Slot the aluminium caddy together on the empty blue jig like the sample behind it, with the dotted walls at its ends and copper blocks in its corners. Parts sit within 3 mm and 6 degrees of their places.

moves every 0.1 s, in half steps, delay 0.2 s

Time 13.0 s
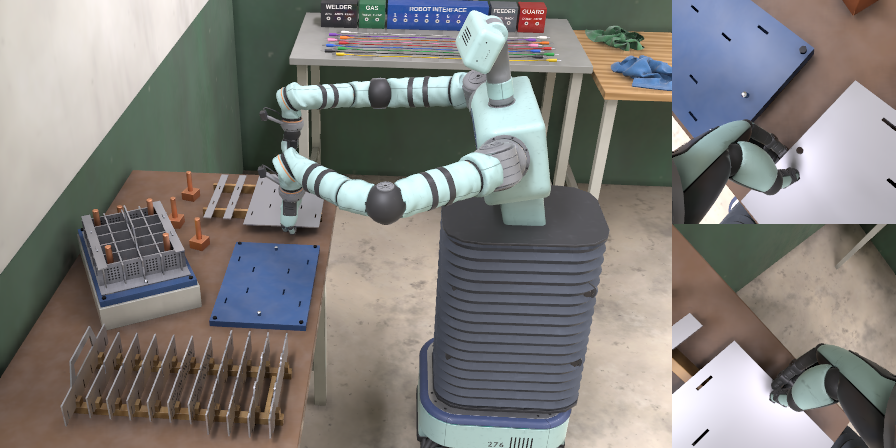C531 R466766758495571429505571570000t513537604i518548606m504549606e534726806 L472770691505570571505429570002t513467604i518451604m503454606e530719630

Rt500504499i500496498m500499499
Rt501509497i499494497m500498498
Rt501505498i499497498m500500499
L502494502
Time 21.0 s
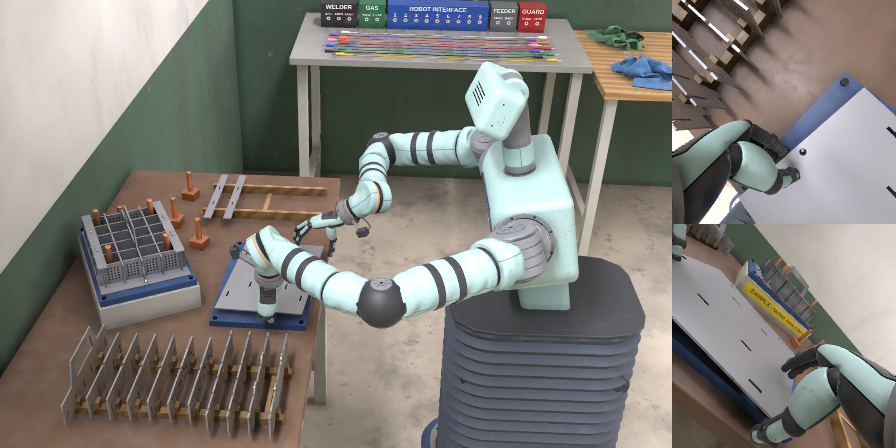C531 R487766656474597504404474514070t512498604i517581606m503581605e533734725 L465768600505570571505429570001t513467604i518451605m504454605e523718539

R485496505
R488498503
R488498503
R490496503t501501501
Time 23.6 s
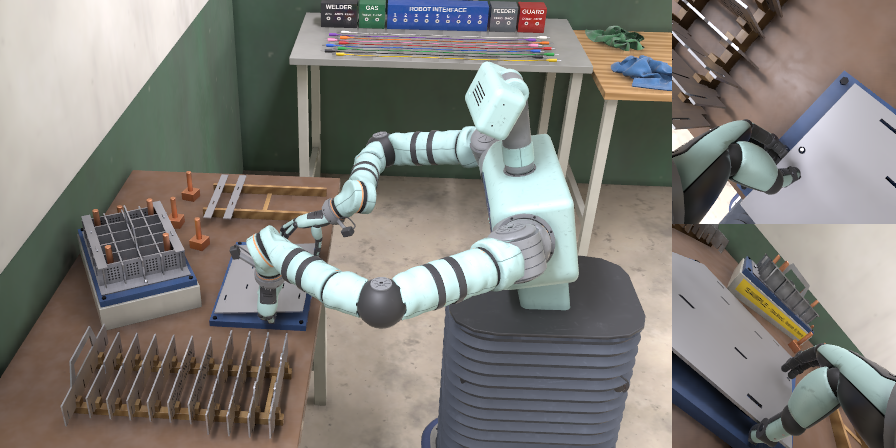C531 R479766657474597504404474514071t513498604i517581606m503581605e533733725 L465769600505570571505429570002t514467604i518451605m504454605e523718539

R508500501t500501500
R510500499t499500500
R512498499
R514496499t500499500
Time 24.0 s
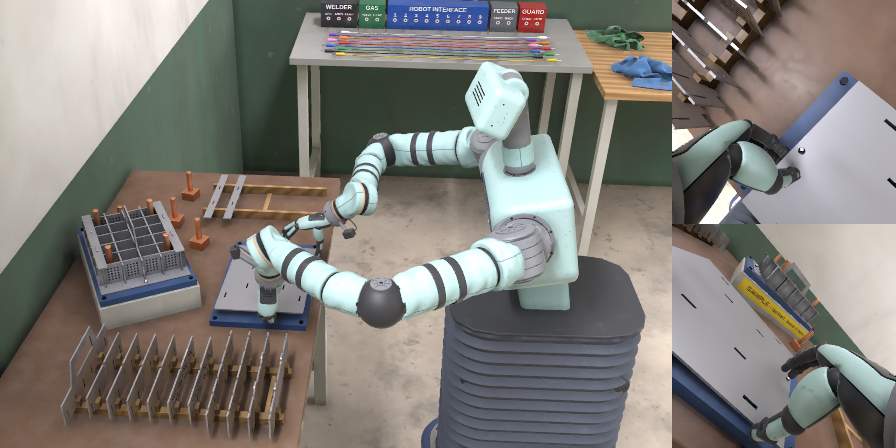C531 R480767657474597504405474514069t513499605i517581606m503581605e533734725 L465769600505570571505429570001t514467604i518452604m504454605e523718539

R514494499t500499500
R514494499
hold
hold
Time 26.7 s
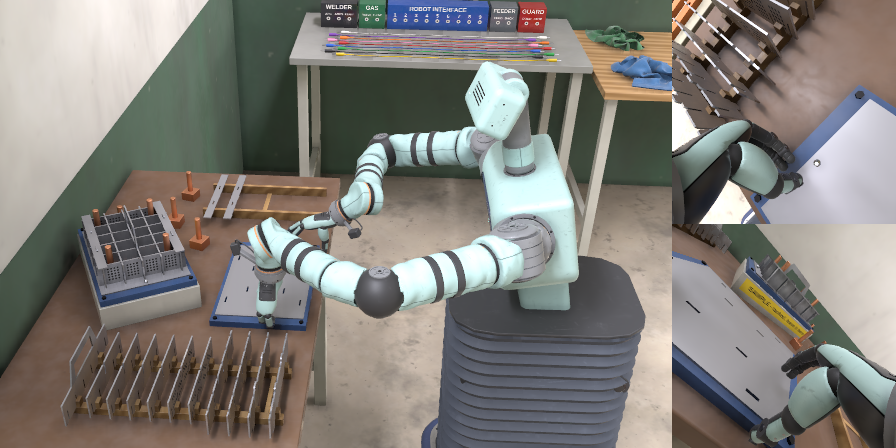C531 R483767657474597504404474514071t513498604i517581606m503581605e533734725 L465768595504581558506442581013t513473604i518448605m504447606e522714541

L502498498
hold
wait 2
R504488502 L502478496
R504478504 L503460492498502502500
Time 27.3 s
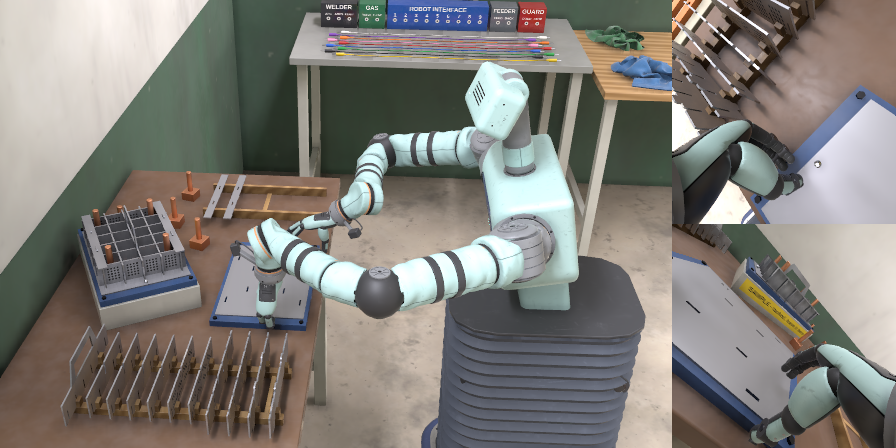C531 R483767657474597504404474514071t513498604i517581606m503581605e533734725 L465768595504581558506442581015t513474604i517447606m504447606e522714541

R503468506 L503450492495512506500
R503460508t500503500i500499500m500497500 L501444492493522507500
R503450510500498498500t500505500i500493500m500495500 L501442490489526509500
R503444512i500491500m500495500 L501442490489530513500
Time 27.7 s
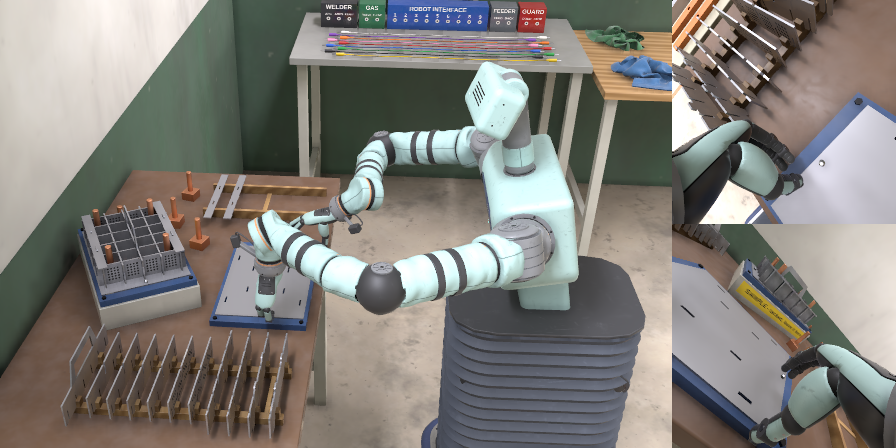C531 R483763658474597504404474514071t513498605i517581606m503581605e533732726 L465761593505583556510444582015t513474604i517447606m504447606e523710540

R503438514498498498500t500505500i500497500m500495500 L501446490489532513500
R504436519498498496500t500505500i500497500m500496500 L504450484489532513500
R509442529500498496500i500499500m500499500 L507462475489530513500
R512448539500498496500t500501500i500500499m500498500 L508476465489530513500
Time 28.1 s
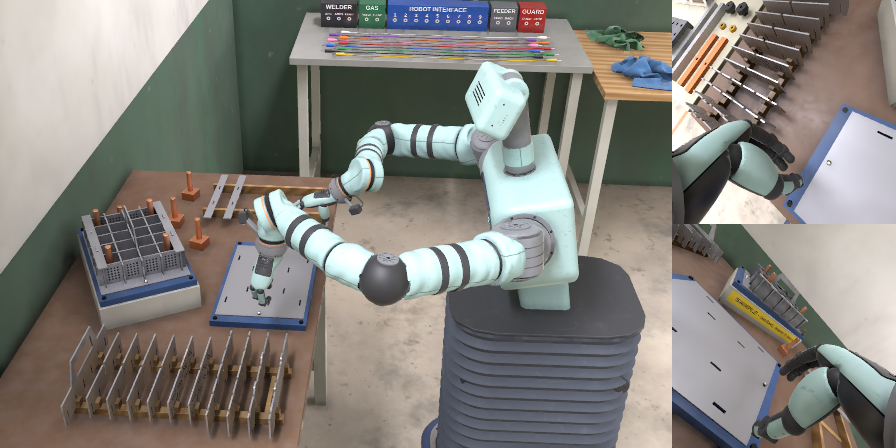C531 R483752660476597503404475513059t513503605i517573606m503575605e533726728 L465749590509587548533452581015t513474604i517447606m504447606e524704538

R515460548500498496500t500502500i501500500 L511488455489532511500e520514466
R516472556t500507500i500496500m500497500 L513496449489532511500e524522460
R518482560500498498500t500501500i500499500m500499500 L514500447489530513500
R520488562500498496500t500499500 L514498445489530513500
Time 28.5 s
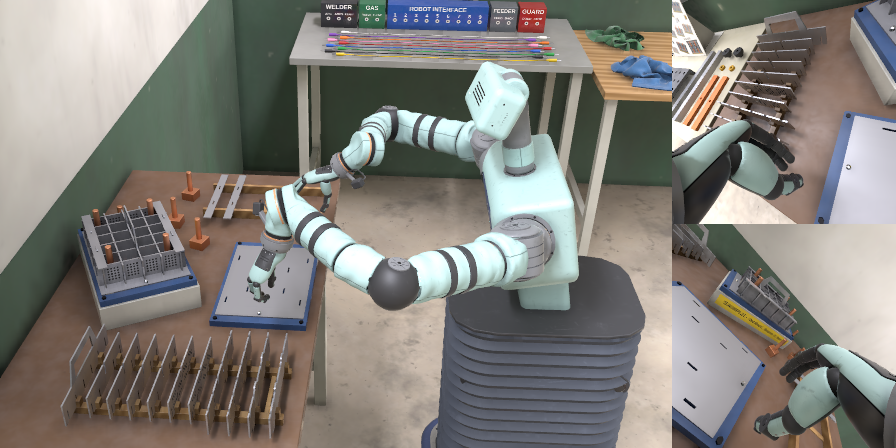C531 R485741668479598503403478511054t513506605i518573605m503573605e537718736 L466744582511592537556463574015t513474604i517447606m504447606e528704532

R519492564t500497500m500501500 L514498445489532511500
R520492562500500498500 L514498447489532511500
R520492562498498496500 L514500445489530513500
R520492562 L514500445489530513500
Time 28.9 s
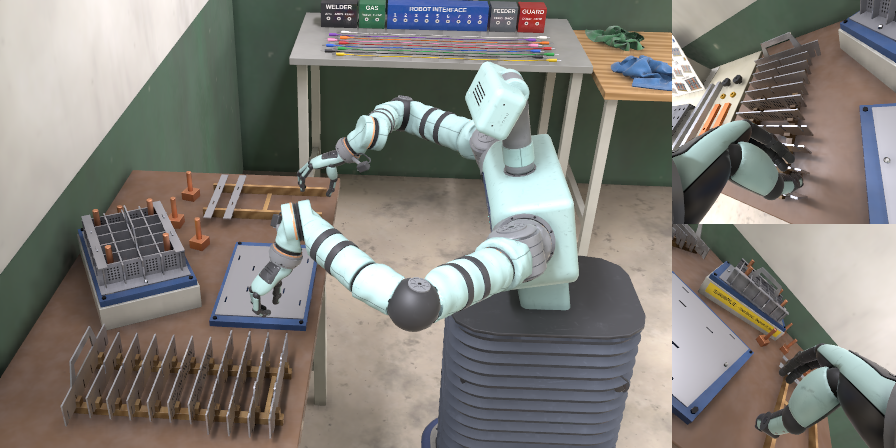C531 R489739682480598502403480510052t513508605i518572605m503572605e547716747 L468745570510596527575475561015t513474604i517447606m504447606e536707521

R520490562500500496500 L514498445489530511500
R518490562 L514498445489530511500
R518492562500498498500 L514498445491532513500
R520492562500498498500 L514500445491532513500
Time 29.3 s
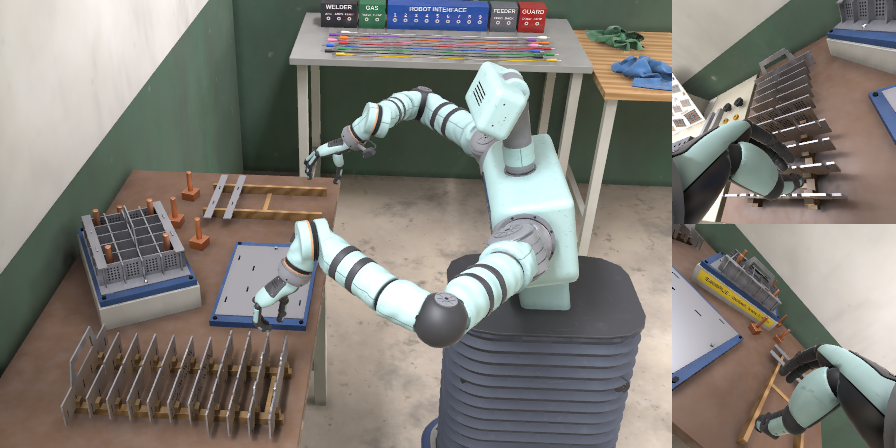C531 R493738696483598501402483509053t513507605i518572605m503572605e561713757 L471745557506599516589488543015t513474604i517447606m504447606e547708512

R520492562500498496500 L516500445489530513500
R518492558 L515502449489530513500
R515492550500500498500 L512512463489530511500
R514494542500500498500 L506522479491526509500
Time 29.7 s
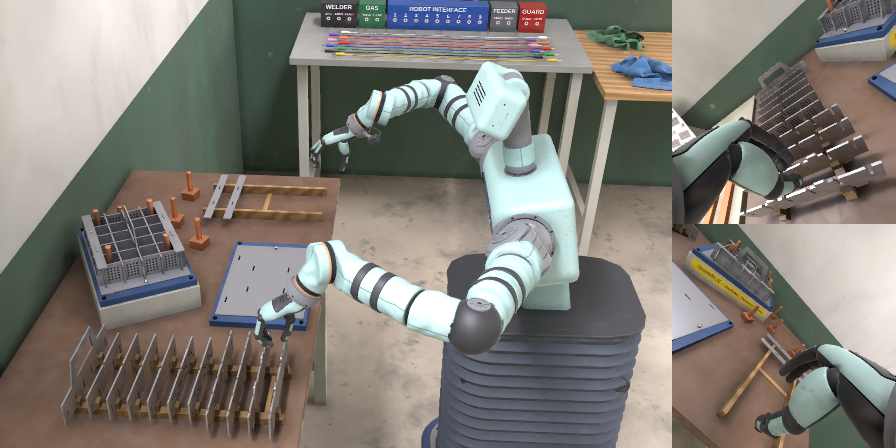C531 R497736709485599501401485507053t513507605i518572605m503572605e576708763 L473746545499600507598500521015t513474604i517447606m504447606e560705506

R509494531 L503524490493520507500
R506496521 L502520496495514506500
R505496511 L502510500498508504500
R504496504
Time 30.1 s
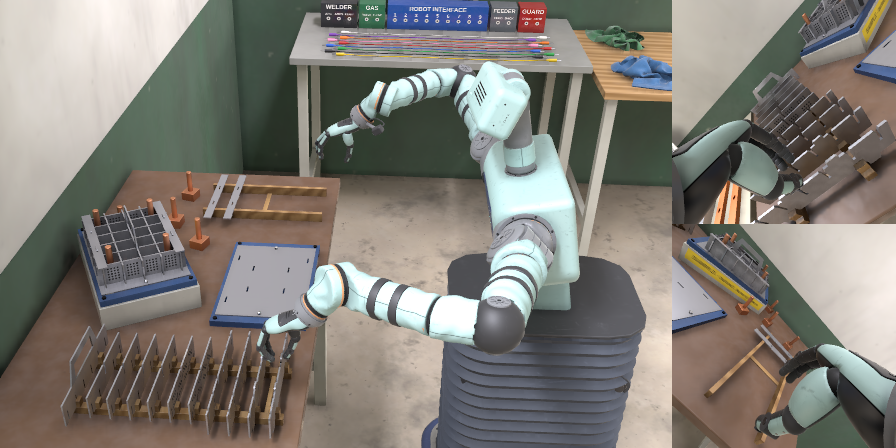C531 R499735719486599501401486507053t513507605i518572605m503572605e586701765 L475750539492600501600508501015t513474604i517447606m504447606e567703503

hold
hold
hold
L502512500
L502528498500498498500
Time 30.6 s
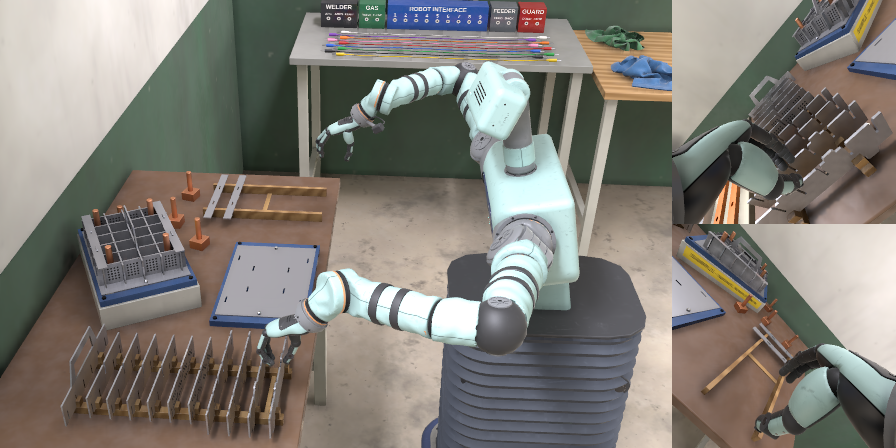C531 R500735720486599501401486507053t513507605i518572605m503572605e588700765 L475752539491600500600509498015t513474604i517447606m504447606e567703503

L502534498
L502532498
L502528498
L502522500
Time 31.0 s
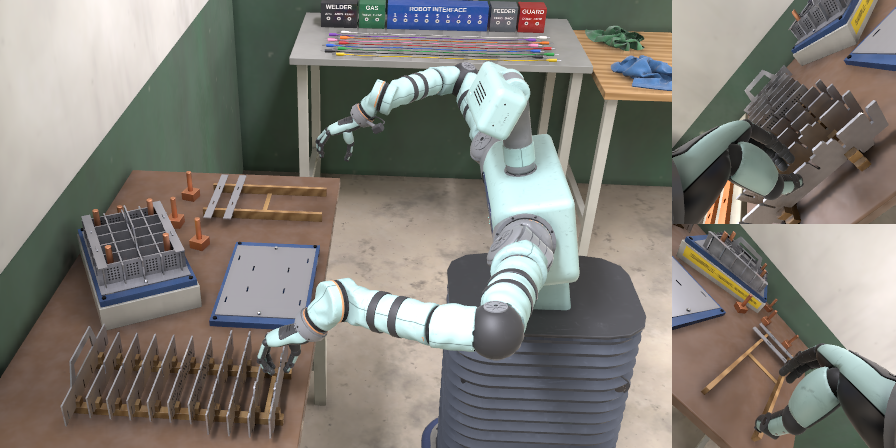C531 R500735720486599501401486507053t513507605i518572605m503572605e587700765 L474758539492600500600508499015t513474604i517447606m504447606e566705503

L502510500
hold
hold
Lt500497500i500504500m500504500
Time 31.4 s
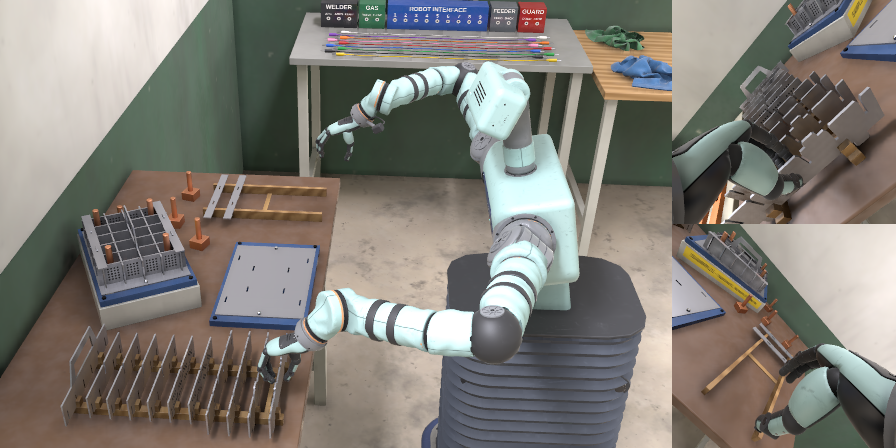C531 R500735720486599501401486507053t513507605i518572605m503572605e588700765 L474763539492600500600508498015t513474604i517447606m504447606e566707503

Lt500495500i500506500m500506500
Lt500495500i500506500m500506500
Lt500495500i500507500m500506500
Lt500495500i500506500m500506500
Lt500495500i500505499m500501499
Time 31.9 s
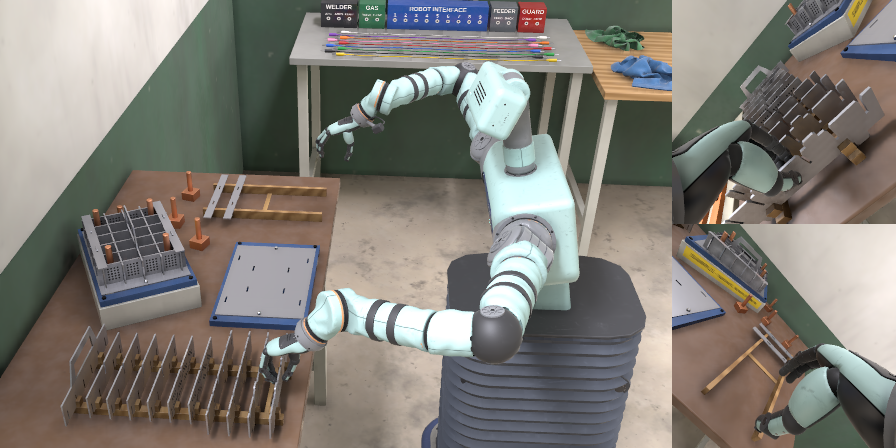C531 R500735720486599501401486507053t513507605i518572605m503572605e588700765 L475762539492600500600508499006t513470605i517452606m504452606e566707503

Lt500498499i500504498m500503498
L504498500t501492497i500507498m500504498
Lt501488495i499510496m500506497
Lt501487495i499511496m500506497
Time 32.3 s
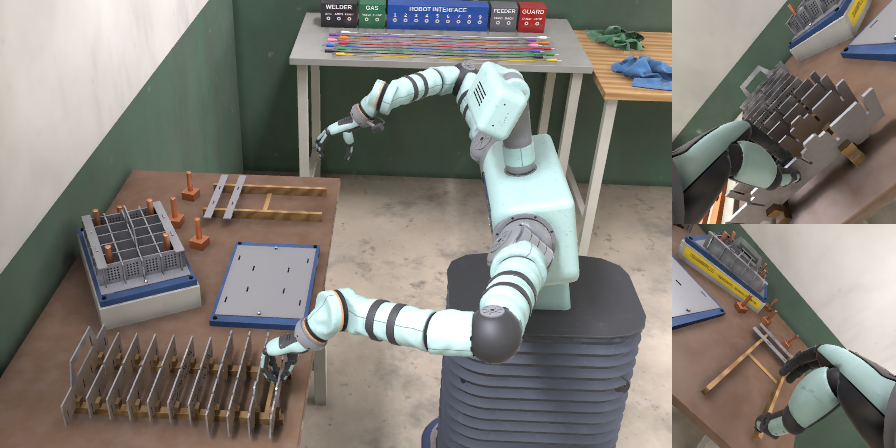C531 R500735720486599501401486507053t513507605i518572605m503572605e588700765 L474762539492600500600508499000t513468605i518456606m503454606e566707503

hold
hold
Li499509496
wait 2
L504478500
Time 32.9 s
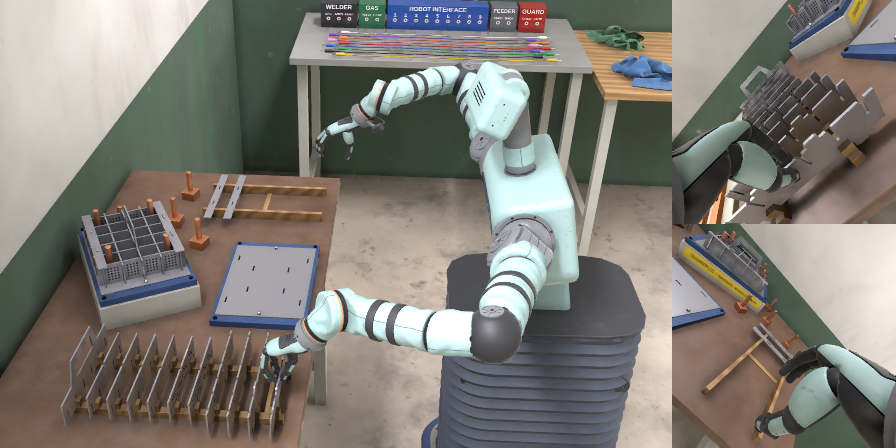C531 R500735720486599501401486507053t513507605i518572605m503572605e588700765 L474763539492600500600508499000t513467604i518457606m503455605e566707503

L504456500
L504426500
L504412504
L496412524500500504500t502485494i499506497
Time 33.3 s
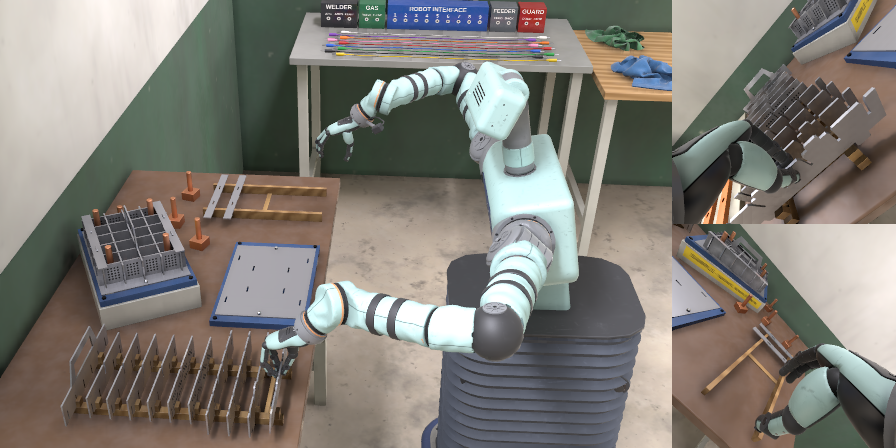C531 R500735720486599501401486507053t513507605i518572605m503572605e588700765 L475757539492600500600508499000t512468605i517459605m503456605e567705503

L487426547499500506500
L478458574501502508500
L474486594501502512500
L473496602501500514500
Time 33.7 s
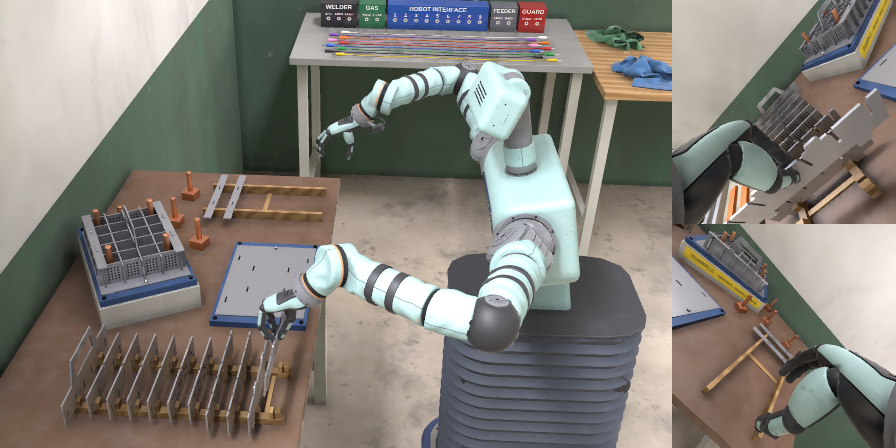C531 R500735720486599501401486507053t513507605i518572605m503572605e587700765 L472740546489599500599511499000t512468604i517459605m503456605e564703504

L473498604501500514500
L473498604501502514500
L475498604503502514500
L475498602503502514500e432528559
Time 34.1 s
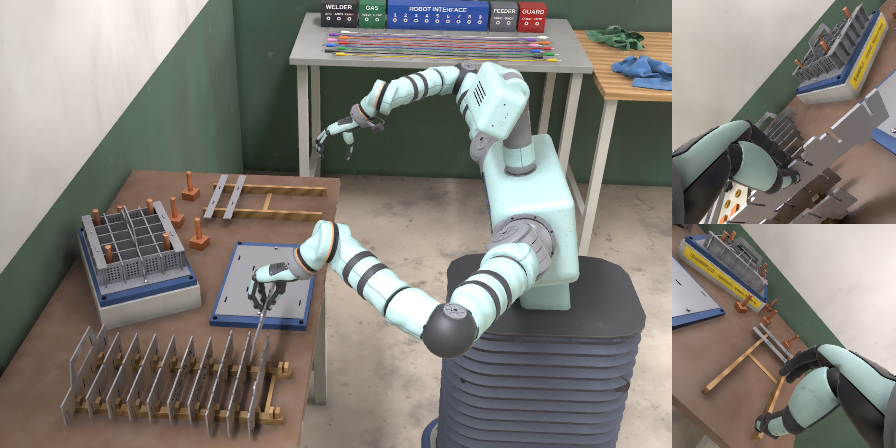C531 R500735720486599501401486507053t513507605i518572605m503572605e587700765 L465740568479598500598521498000t512468604i517459605m503456605e549711511

L473498602501502514500
L473498602501502514500
L473500602501502514500
L473500602503500514500m501503499
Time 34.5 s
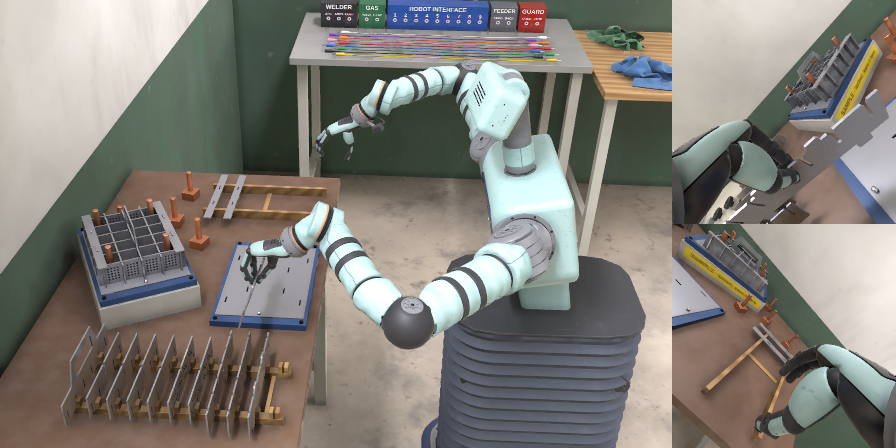C531 R500735720486599501401486507053t513507605i518572605m503572605e588700765 L459740591470595501595530497000t512469604i517459605m503456605e534718524

L473500602503500514500
L474500600501502514500
L474502598501502514500e469510589
L476514592501502512500e475512584
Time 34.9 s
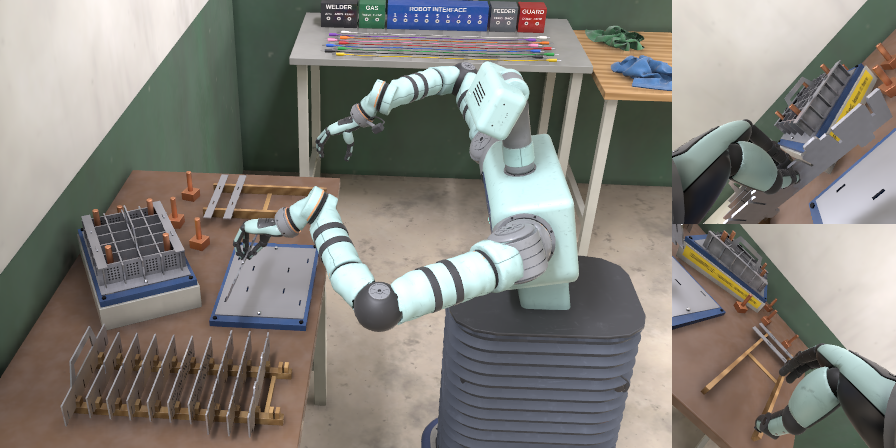C531 R500735720486599501401486507053t513507605i518572605m503572605e588700765 L452741614460592502592540497000t512468604i517459605m504456605e522723542

L480530580501502512500e484522575
L487552547e495532546
L497562514e504534517
L502558496502500502500e508532503
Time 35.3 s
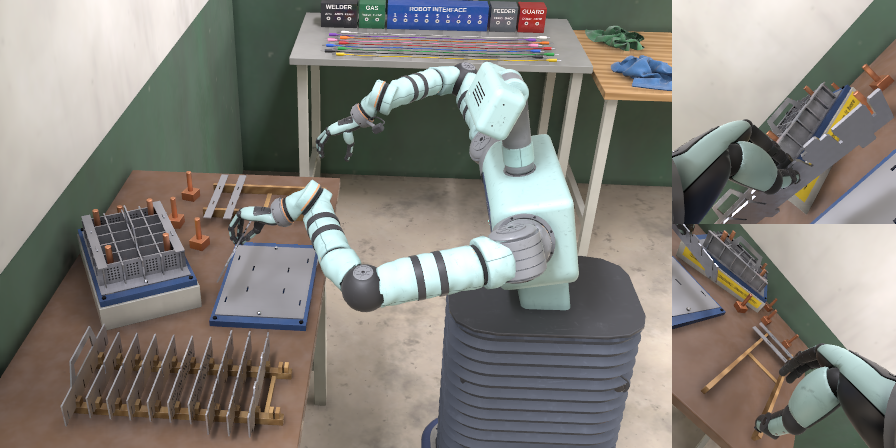C531 R500735720486599501401486507053t513507605i518572605m503572605e588700765 L446746634453588502588547496000t512468604i517459605m504456605e516727561

L502544496e506522501
L502524496
hold
Lt504484494i500505498
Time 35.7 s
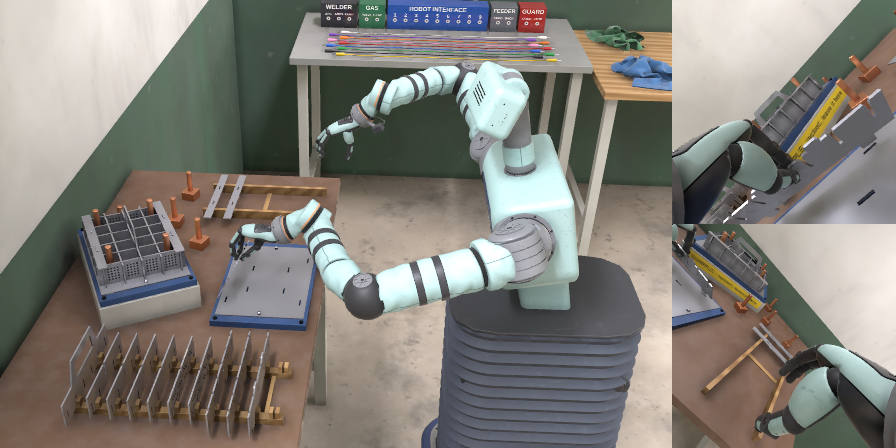C531 R500735720486599501401486507053t513507605i518572605m503572605e588700765 L446758634452588503588548496000t512468604i517459605m504456605e517733563

hold
hold
hold
hold
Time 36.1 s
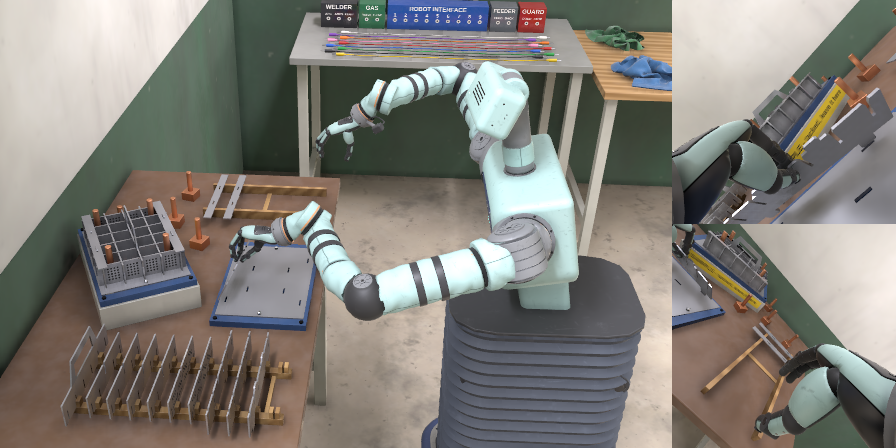C531 R500735720486599501401486507053t513507605i518572605m503572605e588700765 L446758634452588503588548496000t513468604i517459605m504456605e517733563

L502496496
hold
L502496496
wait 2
L500498498500496498500
L500498498500492496500
L500496500500492496500
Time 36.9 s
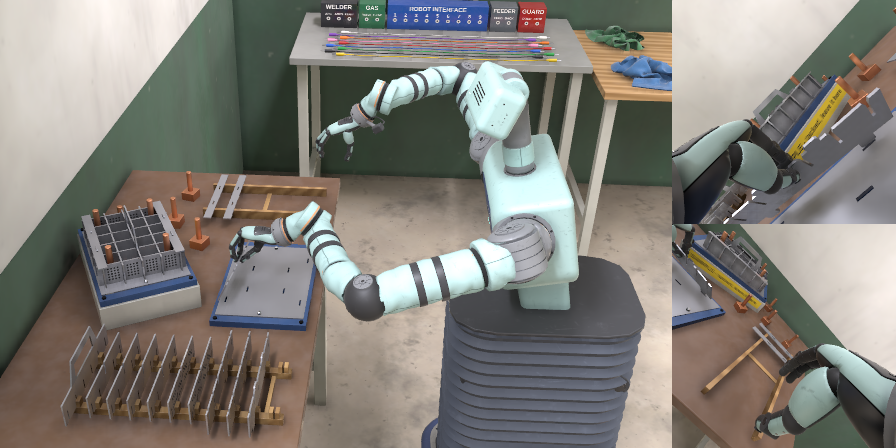C531 R500735720486599501401486507053t513507605i518572605m503572605e588700765 L446758634452588503588548496000t513468604i517459605m504456605e517733562

L500496500500492496500
L500498498500490496500
L500498498500490498500
hold
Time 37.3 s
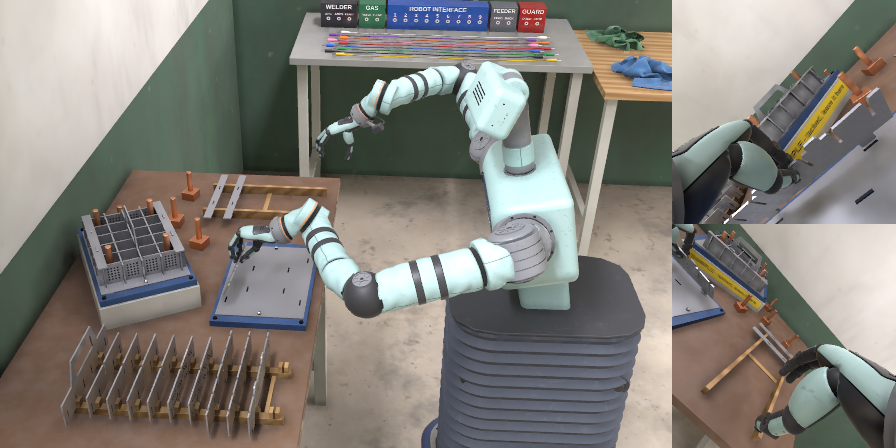C531 R500735720486599501401486507053t513507605i518572605m503572605e588700765 L445758634455589500589545501000t513468604i517458605m504456605e517733565

hold
hold
L502498498
L502500498500502500500
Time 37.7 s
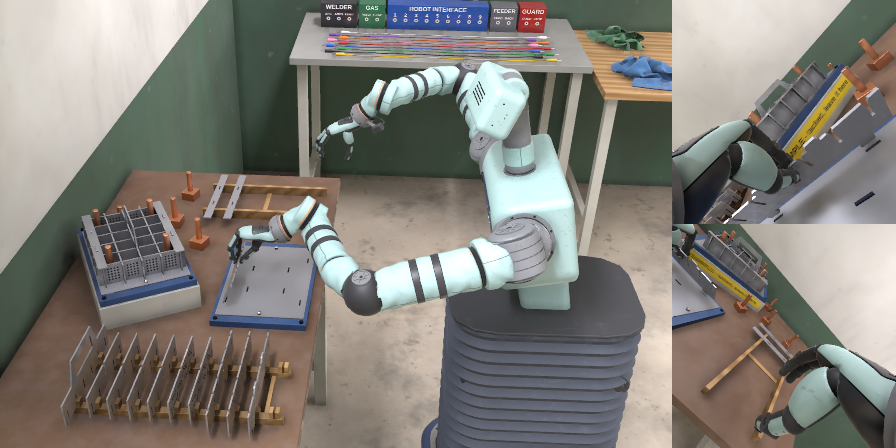C531 R500735720486599501401486507053t513507605i518572605m503572605e588700765 L445758634456590498590544505000t513468604i517458605m504456605e517734567

L506500497
L508500497
L506500497
L506500499
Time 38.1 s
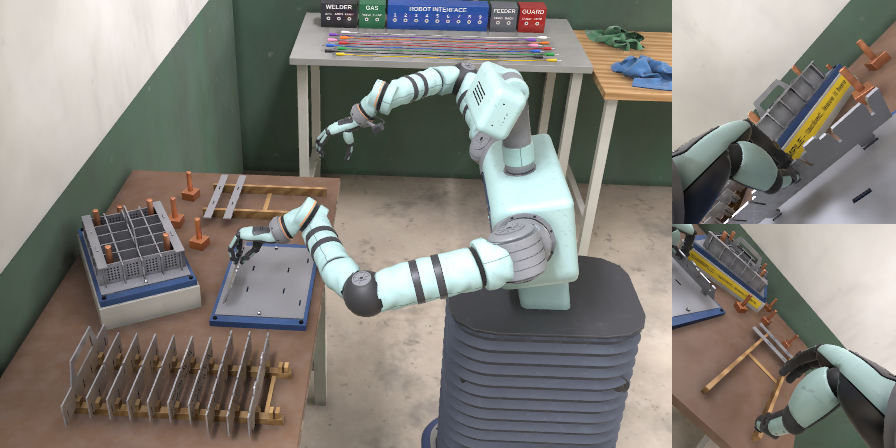C531 R500735720486599501401486507053t513507605i518572605m503572605e588700765 L445759634456590499590544504000t513468604i517458605m504456606e517734567

L508498497
L506498497500500498500
L496496498500500484500
L486494501499500470500
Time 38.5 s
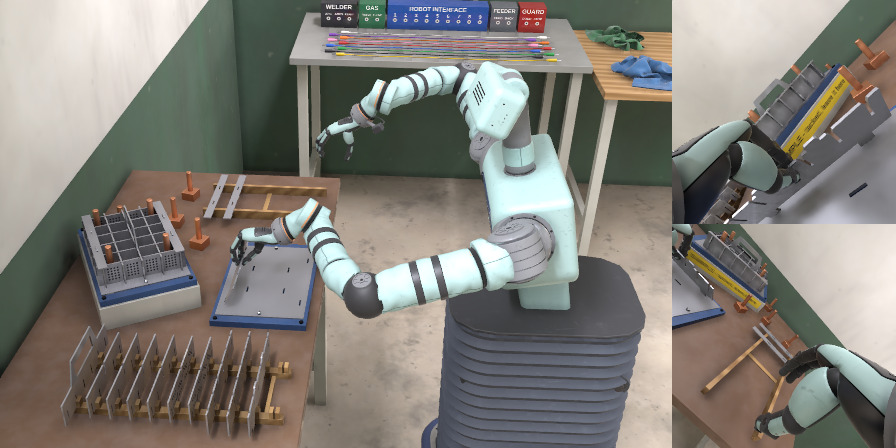C531 R500735720486599501401486507053t513507605i518572605m503572605e588700765 L446760634456590499590544504000t513468604i517458605m504456606e517735566

L480492500498500464500
L478494500498500464500
L478496500498500466500
L480494500497500468500
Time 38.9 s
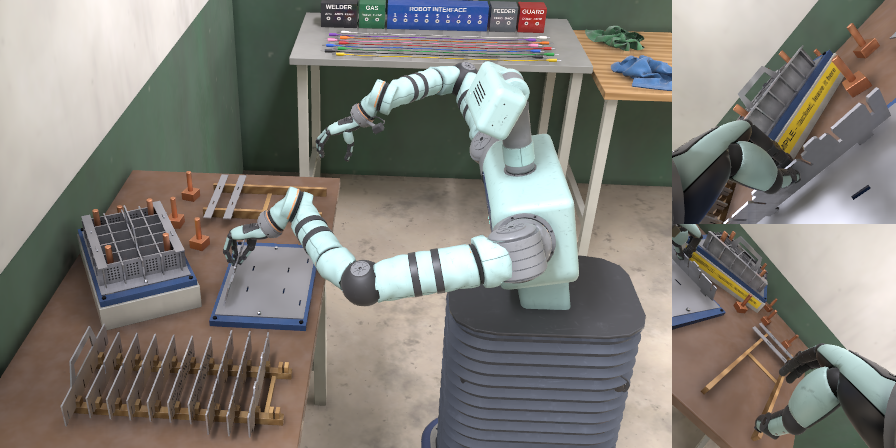C531 R500735720486599501401486507053t513507605i518572605m503572605e588700765 L443760634477597497597523504000t513468604i517458605m504456606e516731571

L490494499500500480500
hold
hold
hold
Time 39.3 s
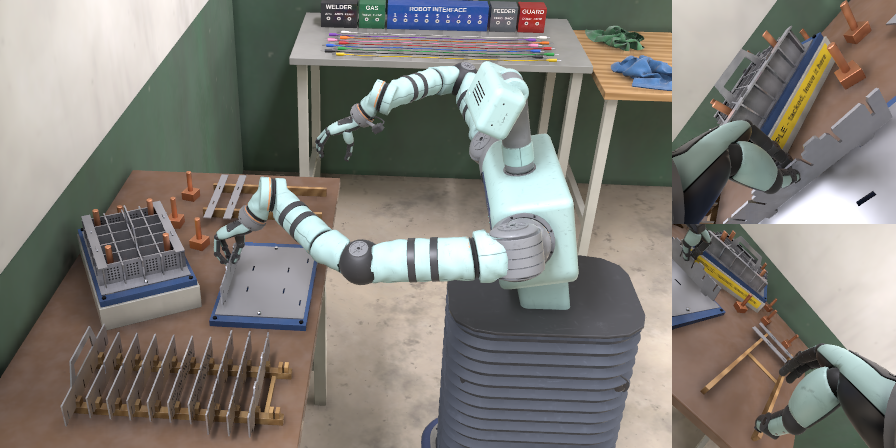C531 R500735720486599501401486507053t513507605i518572605m503572605e588700765 L440760634497600496600503504000t513468604i517458605m504456606e515725581

hold
L502502498
L504506498
L504506498500500502500
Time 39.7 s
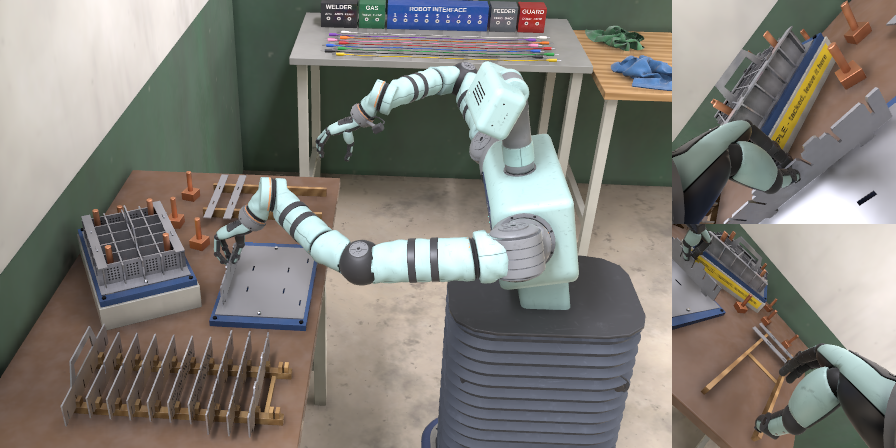C531 R500735720486599501401486507053t513507605i518572605m503572605e588700765 L440760634496600496600504504000t513468604i517458605m504456606e515725581

L504506496
hold
L502498498t503488496i500504499m500503499
Lt501496499i500501500m500501500
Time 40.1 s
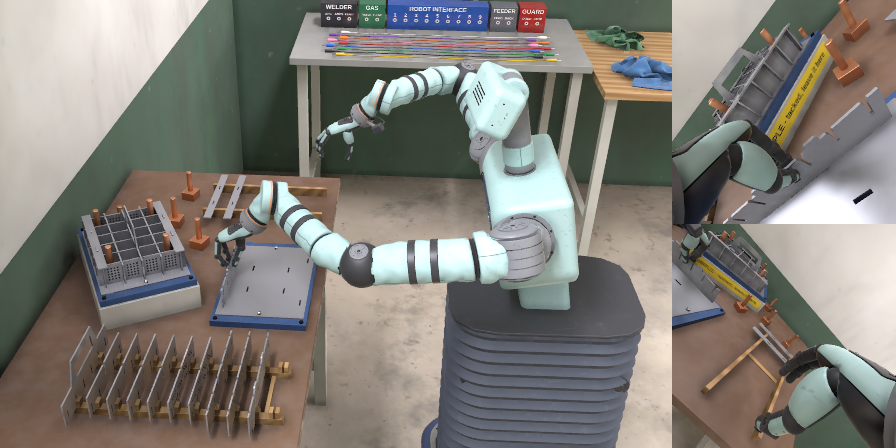C531 R500735720486599501401486507053t513507605i518572605m503572605e588700765 L440762634495600496600505504000t513468604i517458605m504456606e515726580

Lt500501500i500499500m500499500
Lt500502500
Lt500502500i499498501m500498500
Lt500502500i500496501m500497500
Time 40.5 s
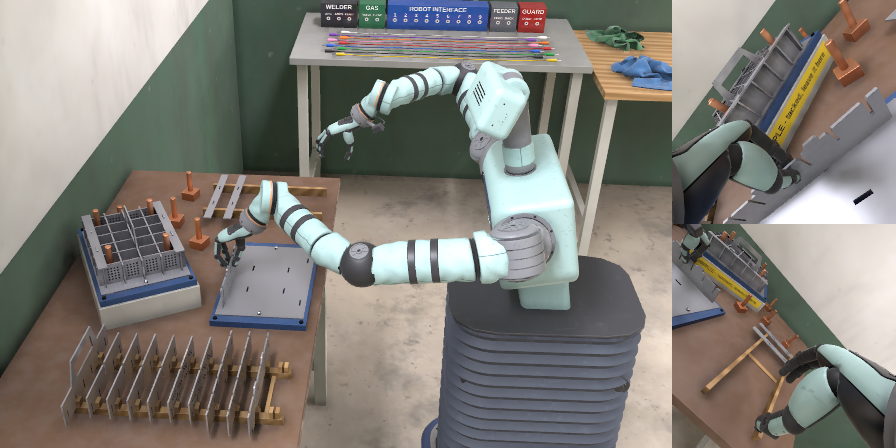C531 R500735720486599501401486507053t513507605i518572605m503572605e588700765 L440762634496600496600505504001t512469605i517457606m504455606e515726581

Lt501505499i500492500m500494499
Lt500505500i500490500m500494500
Lt500503500i501492500m500496500
Lt500500501i501496500m500498500
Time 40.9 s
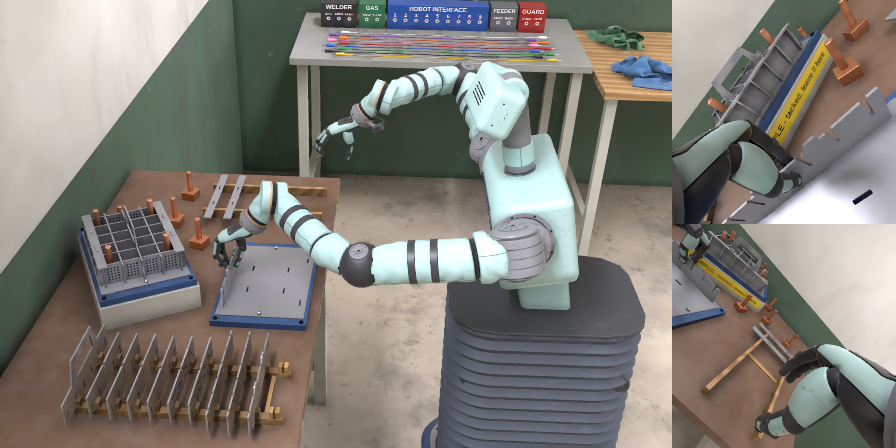C531 R500735720486599501401486507053t513507605i518572605m503572605e588700765 L440762634496600496600505504009t513473604i517453606m504450605e515726581

Lt500499500
hold
hold
L502478496
L504456496
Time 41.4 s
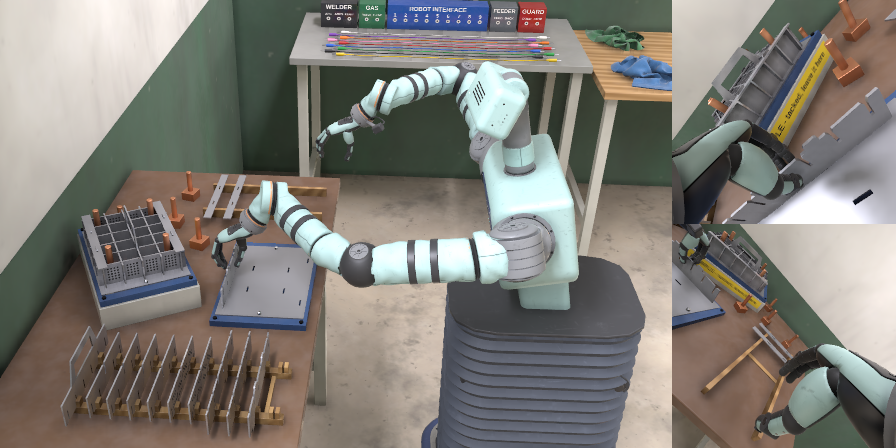C531 R500735720486599501401486507053t513507605i518572605m503572605e588700765 L440762634496600496600505504014t513474605i518447606m504447605e515726581

L505436488e494466495
L506428477e494462483
L512448445
L517476411500502500500
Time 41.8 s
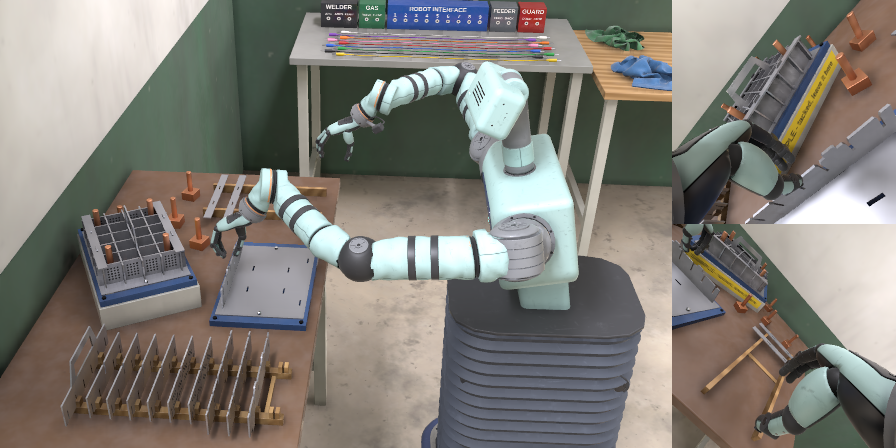C531 R500735720486599501401486507053t513507605i518572605m503572605e588700765 L440752633495600496600505504014t513474604i518447606m504447605e515722579

L519492395502502500500
L519498391502502500500
L519498393502502500500
L519498393500502500500
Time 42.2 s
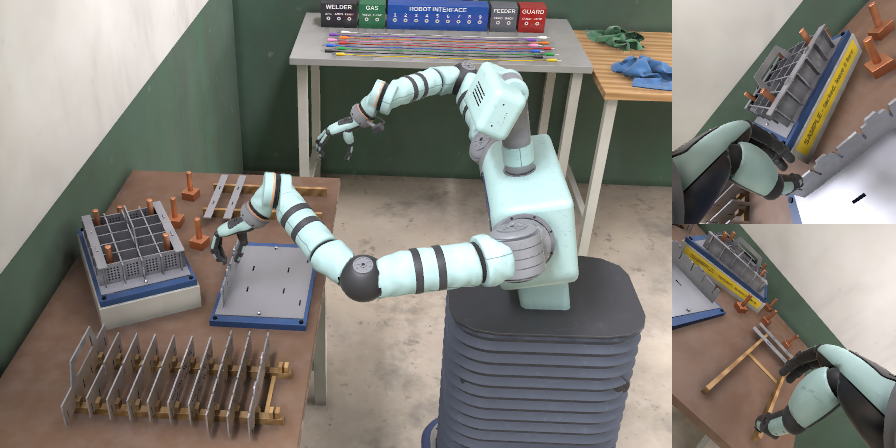C531 R500735720486599501401486507053t513507605i518572605m503572605e588700765 L443747614494600497600506503014t513474604i518447606m504447605e515722562

L519498395500502500500
L519498393
L519498393502502500500
L519498395
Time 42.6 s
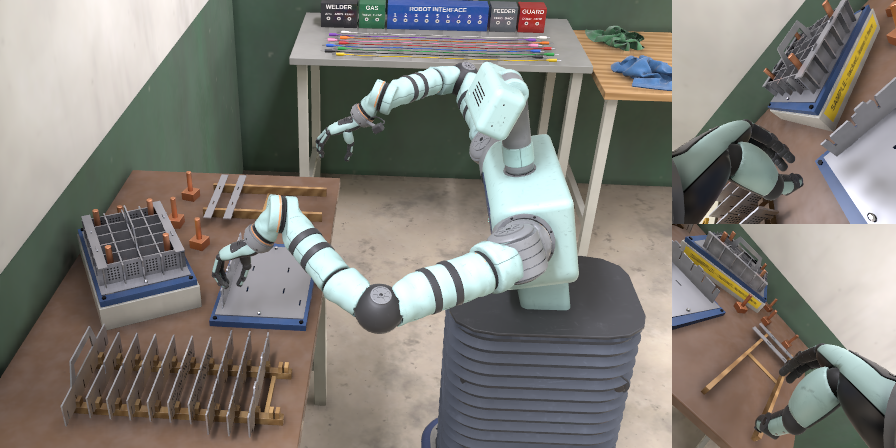C531 R500735720486599501401486507053t513507605i518572605m503572605e588700765 L447747592493600498600507501014t513474604i518447606m504447605e522724542

L519498395500502500500
L519498395500502500500
L519498397502502500500
L519498397
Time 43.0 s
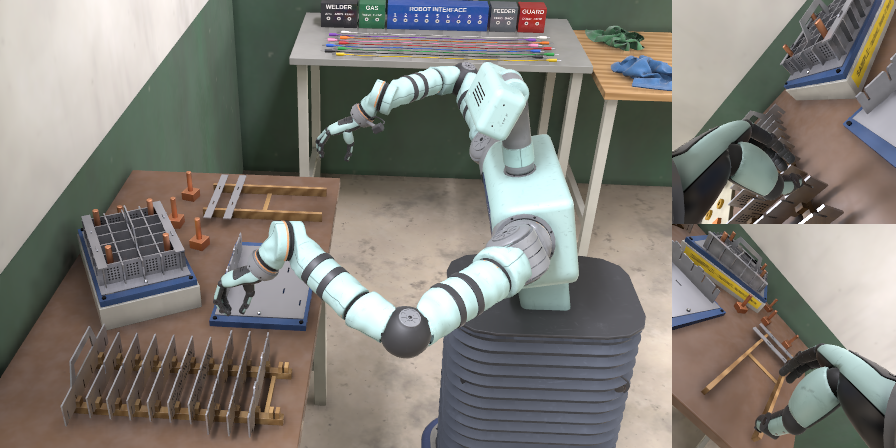C531 R500735720486599501401486507053t513507605i518572605m503572605e588700765 L451747569492600499600508500014t513474604i518447606m504447605e533724525

L518500401
L515504411500502502500
L510514441
L507522471
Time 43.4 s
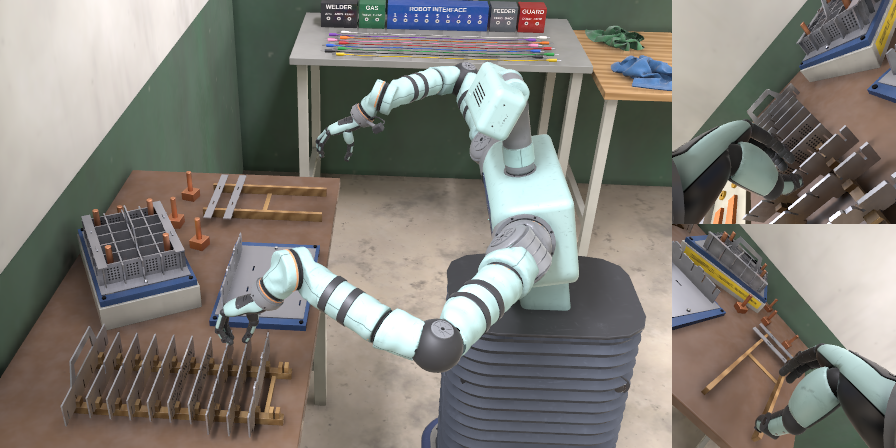C531 R500735720486599501401486507053t513507605i518572605m503572605e588700765 L455748547492600500600508499014t513474604i518447606m504447605e545722514

L505516490
L502504498
hold
hold
